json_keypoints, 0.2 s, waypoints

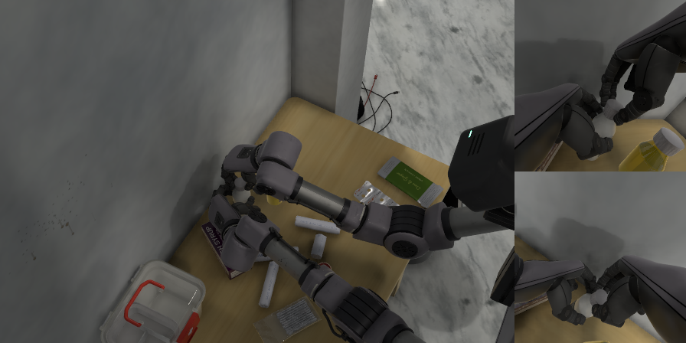R 712 -142 121, 0 0 -100, 100 -6 0, 19, tips 11 30 123, 22 64 125, 5 65 125, -11 40 59, -27 38 53. L 713 -139 75, -4 -82 -57, -100 6 -1, 38, tips 15 -20 124, 23 -73 125, 5 -73 125, -12 -43 55, -28 -40 51. Base. Camera 231 619 1600, 26 -46 -85, -90 -44 -4
{"right": {"points": [711.8, -142.3, 241.3, 692.5, -140.7, 121.3, 731.4, -143.0, 121.3], "thumb": [11.5, 30.2, 123.5], "index": [22.0, 63.6, 124.6], "middle": [5.0, 64.8, 125.0], "ring": [-11.5, 40.1, 58.8], "little": [-27.3, 38.2, 53.1]}, "left": {"points": [718.1, -40.8, 143.2, 684.5, -137.6, 74.4, 741.9, -140.9, 75.1], "thumb": [14.8, -20.5, 124.2], "index": [22.8, -72.6, 125.4], "middle": [5.0, -73.4, 125.5], "ring": [-11.8, -42.6, 55.4], "little": [-27.7, -40.0, 50.7]}, "base": [0.0, 0.0, 0.000]}

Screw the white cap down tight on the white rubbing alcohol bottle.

{"right": {"points": [711.3, -142.2, 240.7, 700.2, -138.9, 120.6, 723.2, -145.8, 120.7], "thumb": [19.8, 61.3, 110.5], "index": [21.0, 50.0, 119.8], "middle": [5.0, 47.7, 118.0], "ring": [-11.5, 41.1, 56.8], "little": [-27.2, 38.9, 51.5]}, "left": {"points": [716.9, -39.9, 140.2, 690.6, -137.1, 71.5, 733.6, -139.5, 71.8], "thumb": [18.4, -54.5, 113.1], "index": [21.8, -53.7, 120.4], "middle": [5.0, -56.4, 120.0], "ring": [-11.7, -42.7, 55.3], "little": [-27.4, -39.7, 50.9]}}
